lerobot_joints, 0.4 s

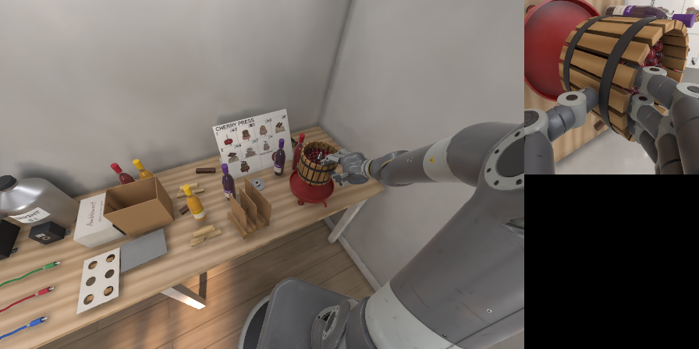R joints 17 12 10 128 67 40 -129, 604 82 264, 51 51 -69, 49 49 72, 14, tips 0 -26 175, 30 17 179, 0 11 178, -30 18 178. Torso joints 755. Base. Camera 15 182 841, 61 21 -76, 32 -95 0
{"j1.pos": 17.4, "j2.pos": 12.5, "j3.pos": 9.7, "j4.pos": 127.5, "j5.pos": 67.2, "j6.pos": 39.8, "j7.pos": -129.0, "grip.pos": 9, "thumb_x.pos": 0.0, "thumb_y.pos": -26.5, "thumb_z.pos": 174.9, "index_x.pos": 30.3, "index_y.pos": 16.9, "index_z.pos": 178.6, "middle_x.pos": 0.0, "middle_y.pos": 10.6, "middle_z.pos": 178.0, "ring_x.pos": -30.3, "ring_y.pos": 18.4, "ring_z.pos": 178.3, "t1.pos": 755.1, "forward.pos": 0.0, "left.pos": 0.0, "turn_left.pos": 0.0}

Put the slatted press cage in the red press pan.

{"j1.pos": 19.1, "j2.pos": 21.8, "j3.pos": 11.0, "j4.pos": 130.1, "j5.pos": 85.3, "j6.pos": 39.1, "j7.pos": -151.8, "grip.pos": 0, "thumb_x.pos": 0.0, "thumb_y.pos": -8.5, "thumb_z.pos": 169.3, "index_x.pos": 30.3, "index_y.pos": 0.4, "index_z.pos": 170.6, "middle_x.pos": 0.0, "middle_y.pos": 8.9, "middle_z.pos": 177.1, "ring_x.pos": -30.3, "ring_y.pos": 3.0, "ring_z.pos": 170.7, "t1.pos": 755.6, "forward.pos": 0.0, "left.pos": 0.0, "turn_left.pos": 0.0}
